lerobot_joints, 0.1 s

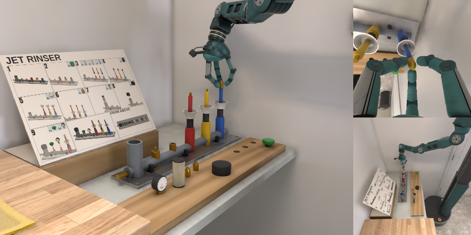R joints 9 55 35 24 -95 78, 638 -76 202, 2 -26 -97, 7 -96 26, 21, tips 0 -18 151, 16 9 151, -16 10 151. Torso joints 830. Base. Camera -339 673 382, 84 -48 -25, -50 -87 0
{"j1.pos": 8.6, "j2.pos": 55.4, "j3.pos": 34.9, "j4.pos": 24.4, "j5.pos": -95.1, "j6.pos": 78.5, "grip.pos": 14, "thumb_x.pos": 0.0, "thumb_y.pos": -18.3, "thumb_z.pos": 150.9, "index_x.pos": 16.3, "index_y.pos": 9.4, "index_z.pos": 151.3, "middle_x.pos": -16.5, "middle_y.pos": 9.5, "middle_z.pos": 150.8, "t1.pos": 830.0, "forward.pos": 0.0, "left.pos": 0.0, "turn_left.pos": 0.0}

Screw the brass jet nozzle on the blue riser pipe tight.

{"j1.pos": 8.5, "j2.pos": 57.2, "j3.pos": 30.8, "j4.pos": 19.1, "j5.pos": -104.1, "j6.pos": 50.7, "grip.pos": 19, "thumb_x.pos": 0.0, "thumb_y.pos": -23.1, "thumb_z.pos": 151.8, "index_x.pos": 19.3, "index_y.pos": 10.8, "index_z.pos": 152.4, "middle_x.pos": -18.6, "middle_y.pos": 11.0, "middle_z.pos": 152.6, "t1.pos": 830.0, "forward.pos": 0.1, "left.pos": 0.0, "turn_left.pos": 0.0}
